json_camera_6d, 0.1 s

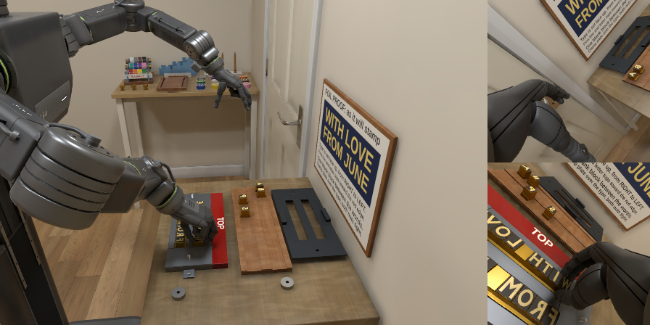R -102 173 790, 0 88 47, 99 -6 10, 17, tips 12 24 104, 20 53 105, 6 53 105, -8 35 47, -18 35 43. L -37 -175 1069, 0 89 46, -99 -7 13, 81, tips 13 11 103, 20 -89 104, 5 -90 105, -8 -34 56, -18 -33 51. Base. Camera 555, 0 -88 -47
{"right": {"position": [-0.102, 0.173, 0.790], "rotation": [-0.114, -0.467, 0.877, 0.993, -0.057, 0.099], "gripper": 0.017, "thumb": [0.012, 0.024, 0.104], "index": [0.020, 0.053, 0.105], "middle": [0.006, 0.053, 0.105], "ring": [-0.008, 0.035, 0.047], "little": [-0.018, 0.035, 0.043]}, "left": {"position": [-0.037, -0.175, 1.069], "rotation": [-0.149, 0.452, -0.879, -0.989, -0.066, 0.133], "gripper": 0.081, "thumb": [0.013, 0.011, 0.103], "index": [0.020, -0.089, 0.104], "middle": [0.005, -0.090, 0.105], "ring": [-0.008, -0.034, 0.056], "little": [-0.018, -0.033, 0.051]}, "base": [0.000, 0.000, 0.000]}

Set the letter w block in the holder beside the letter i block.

{"right": {"position": [-0.101, 0.168, 0.787], "rotation": [-0.114, -0.467, 0.877, 0.993, -0.057, 0.099], "gripper": 0.019, "thumb": [0.012, 0.023, 0.104], "index": [0.020, 0.056, 0.105], "middle": [0.006, 0.054, 0.105], "ring": [-0.008, 0.035, 0.048], "little": [-0.018, 0.035, 0.043]}, "left": {"position": [-0.014, -0.146, 1.060], "rotation": [-0.110, 0.395, -0.912, -0.994, -0.038, 0.103], "gripper": 0.081, "thumb": [0.013, 0.010, 0.103], "index": [0.020, -0.089, 0.104], "middle": [0.005, -0.090, 0.105], "ring": [-0.008, -0.034, 0.055], "little": [-0.017, -0.033, 0.050]}, "base": [0.000, 0.000, 0.000]}
